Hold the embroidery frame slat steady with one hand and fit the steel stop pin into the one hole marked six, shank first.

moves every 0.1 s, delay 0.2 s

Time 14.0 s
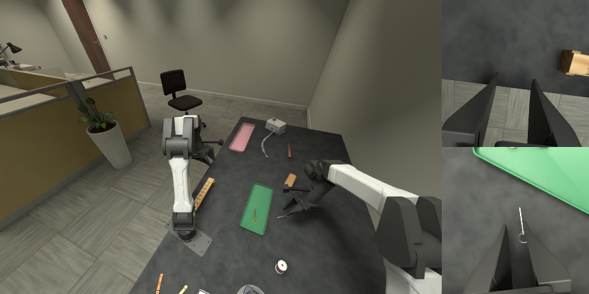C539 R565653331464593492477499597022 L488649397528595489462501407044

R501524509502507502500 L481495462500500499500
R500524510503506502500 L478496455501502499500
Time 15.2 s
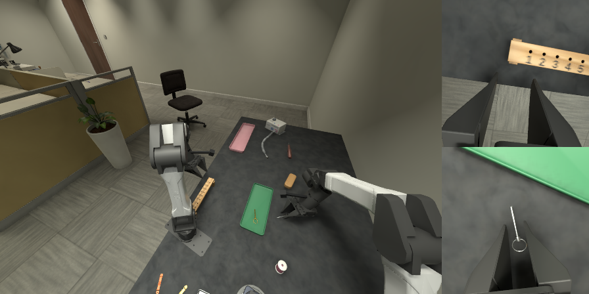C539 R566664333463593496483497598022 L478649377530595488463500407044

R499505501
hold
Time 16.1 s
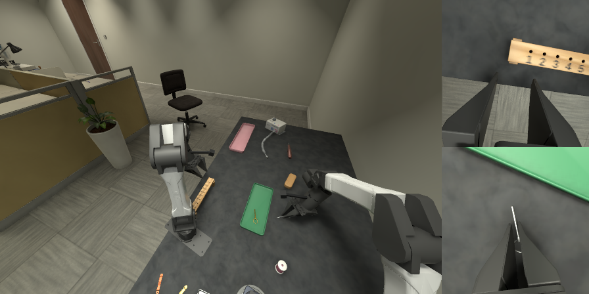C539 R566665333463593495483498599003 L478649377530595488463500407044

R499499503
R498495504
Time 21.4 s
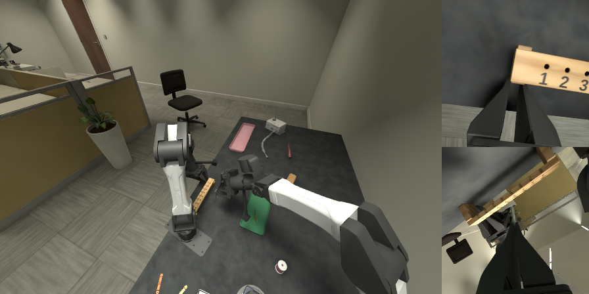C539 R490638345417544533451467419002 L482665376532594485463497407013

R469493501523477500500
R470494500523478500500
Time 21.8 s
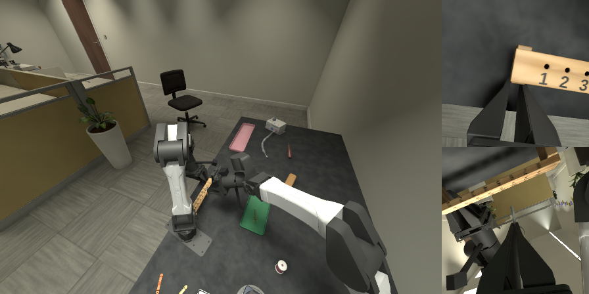C539 R481635346411538525468485406002 L482665376532594485463497407013

R487508498511487498500
R493511497
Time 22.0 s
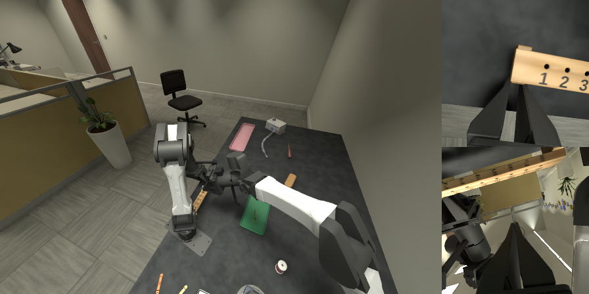C539 R477634347409535520476495403002 L482665376532594485463497407013

hold
R499507497
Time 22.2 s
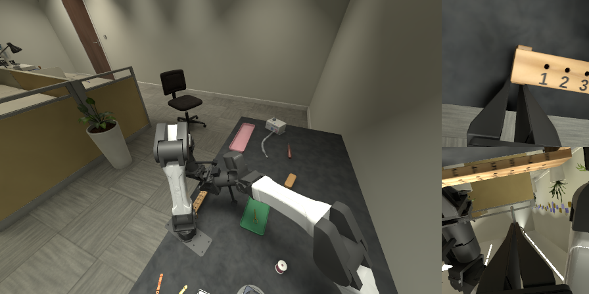C539 R475634347408534517482501402002 L482665376532594485463497407013

hold
hold
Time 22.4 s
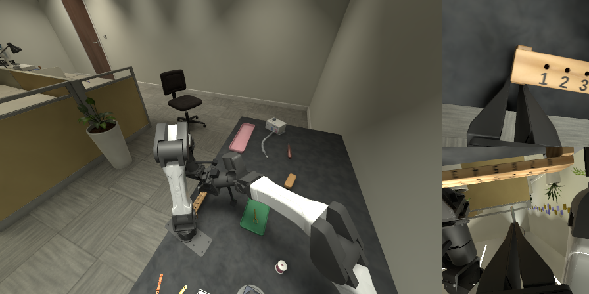C539 R474636347408535516484503401002 L482665376532594485463497407013

R499505495500498498500
R499508493499498497500
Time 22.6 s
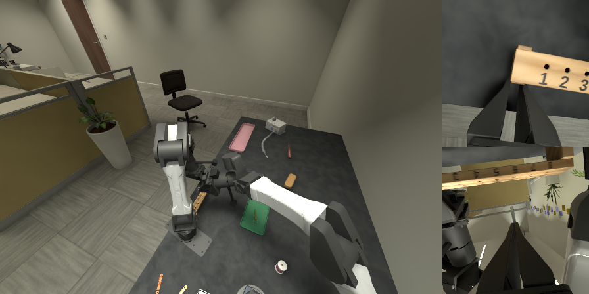C539 R474636347408535516484503401002 L482665376532594485463497407013

R499511491498499496500
R500514492497499496500
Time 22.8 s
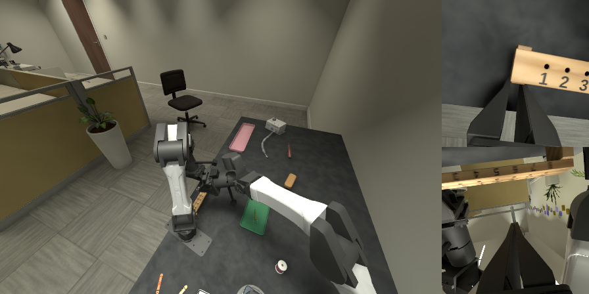C539 R474636346408535515485503401002 L482665376532594485463497407013

R501516494498500496500
R501517497
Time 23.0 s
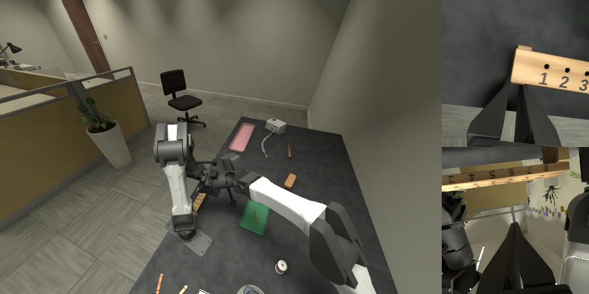C539 R474637345408536514486502401002 L482665376532594485463497407013

R502516499
R502513500
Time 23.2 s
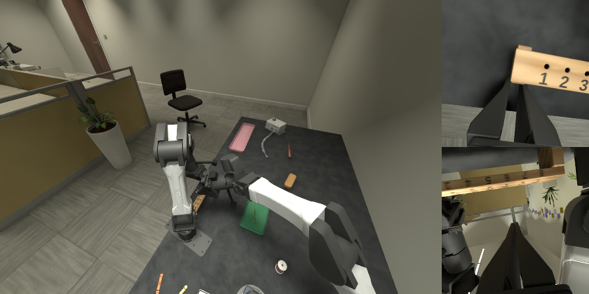C539 R474639344408538513486501401002 L482665376532594485463497407013

hold
R500505502
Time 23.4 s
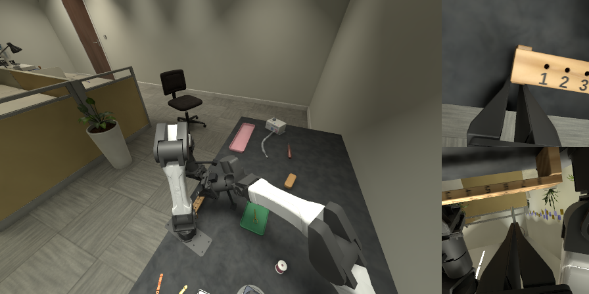C539 R474641343409539513486500401002 L482665376532594485463497407013

hold
hold
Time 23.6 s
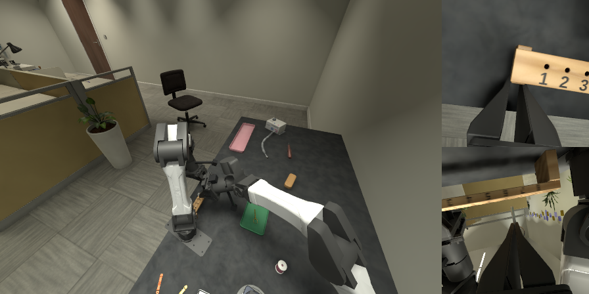C539 R474642343409539513486500401002 L482665376532594485463497407013

R499502505
R499502506501500500500
R500501507
R500501506501500499500
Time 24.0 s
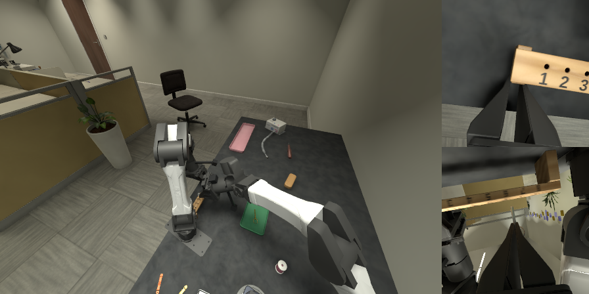C539 R474642344409539513486500401002 L482665376532594485463497407013

R501504503
R501507501500500499500
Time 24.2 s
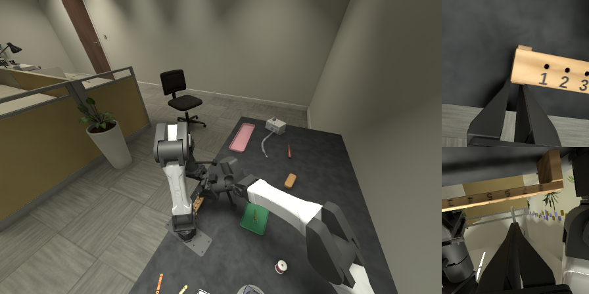C539 R474641345409538514485501401002 L482665376532594485463497407013

R501508501
R501508501
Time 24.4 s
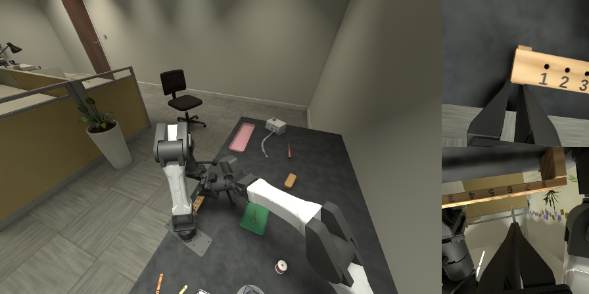C539 R474641345409539514485501401002 L482665376532594485463497407013

hold
hold
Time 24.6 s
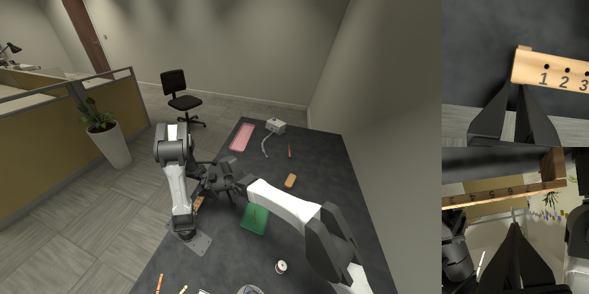C539 R474642345409539514485501401002 L482665376532594485463497407013

hold
hold
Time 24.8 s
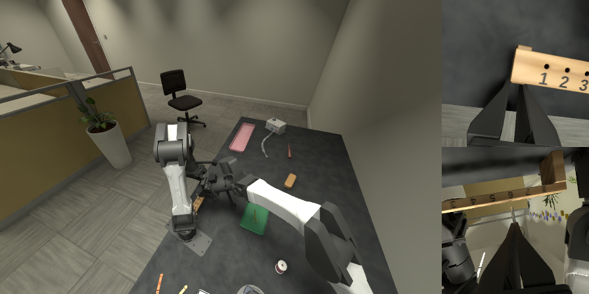C539 R474643345409539514485500401002 L482665376532594485463497407013

R501505501
R502507501500500499500
R503509501
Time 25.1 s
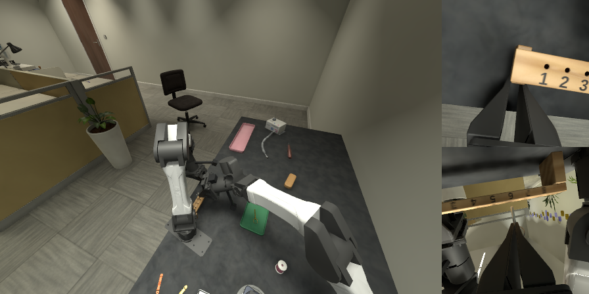C539 R474643345409539514485500401002 L482665376532594485463497407013

R502508501500500499500
R502510500499500499500
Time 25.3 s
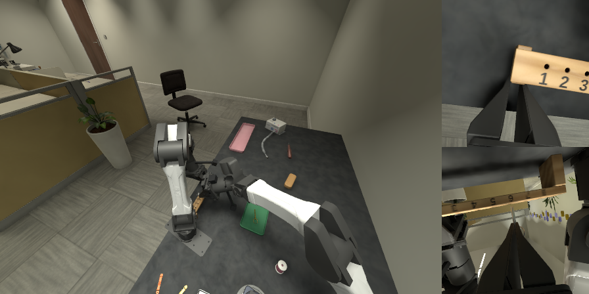C539 R475644345409540514485500401002 L482665376532594485463497407013

R501510500
hold
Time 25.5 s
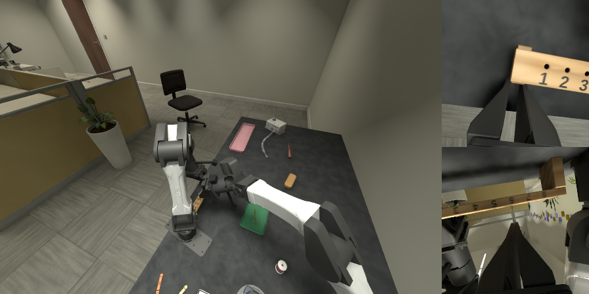C539 R475644345409540514485499401002 L482665376532594485463497407013

R501509499499500498500
hold
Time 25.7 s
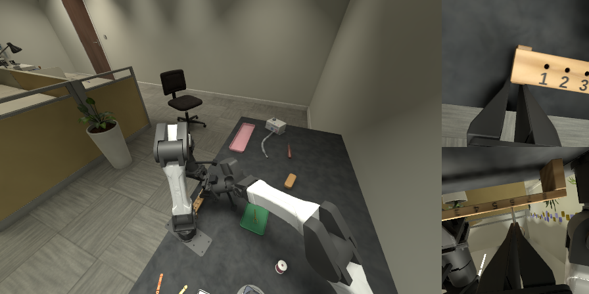C539 R475645345409540514485500401002 L483665376532594485463497407013

hold
R502506500499500499508
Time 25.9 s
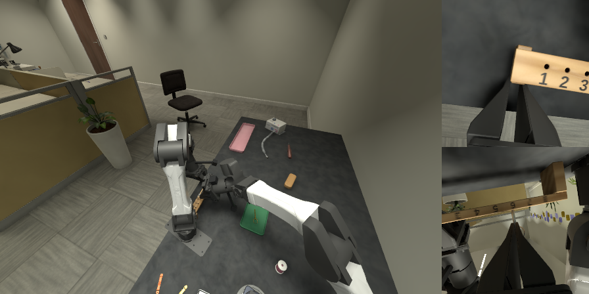C539 R475646345409540514485499401002 L483665376532594485463497407013

R502507500
R501509500
R501511500
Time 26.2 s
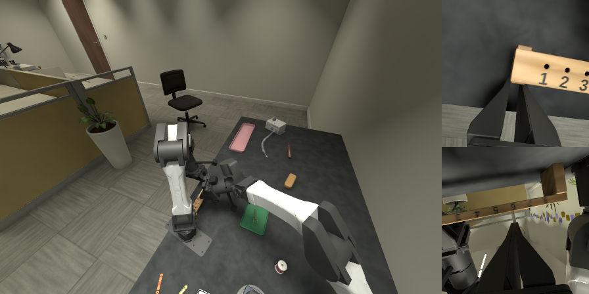C539 R475646345409540513485499401002 L483665376532594485463497407013

R501511500
R501509500500500499500
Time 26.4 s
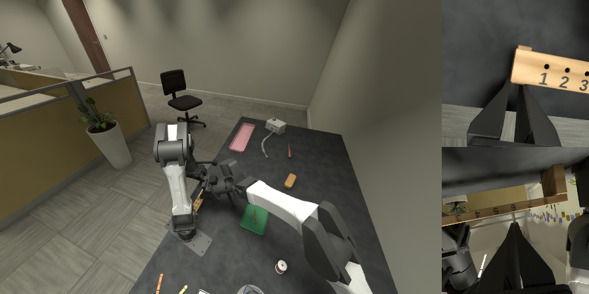C539 R475647345410541513485499401002 L483665376532594485463497407013

hold
R500506500500500499527
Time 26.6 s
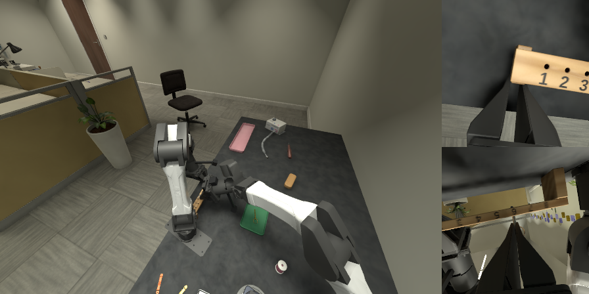C539 R475647345410541513485499401003 L483665376532594485464497407013

R501505500
hold
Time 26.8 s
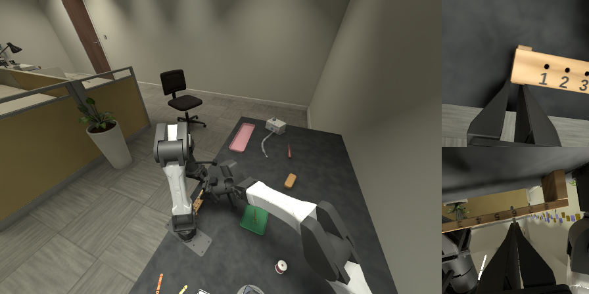C539 R475648345410541513485499401025 L483665376532594485464497407013

hold
hold
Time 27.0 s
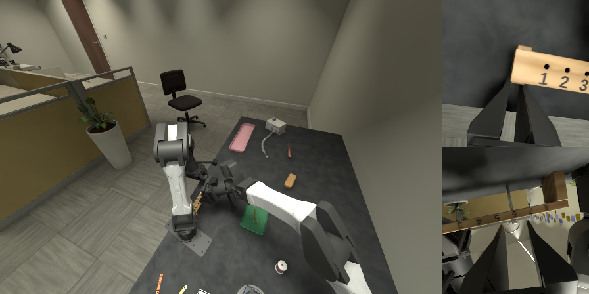C539 R475648345410541513485499401030 L483665376532594485464497407013

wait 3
R501501500
R502498500 L499502502501500501531
R507490499
